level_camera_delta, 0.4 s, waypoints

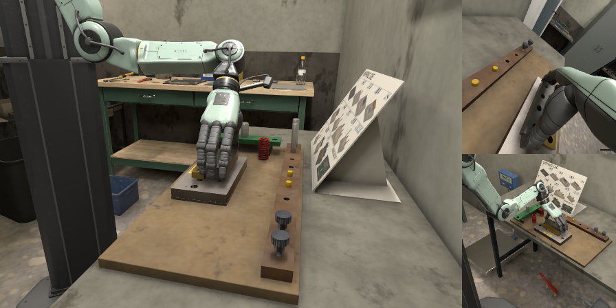R -5 250 672, 1 100 -3, -22 -2 -98, 115, tips 19 -18 144, 29 140 141, 6 139 143, -17 130 143. Base. Camera 321, 0 33 94, 100 -2 0

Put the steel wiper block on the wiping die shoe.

R499509500503500499500t499539504i498467509m499482504r501494502 B500500500
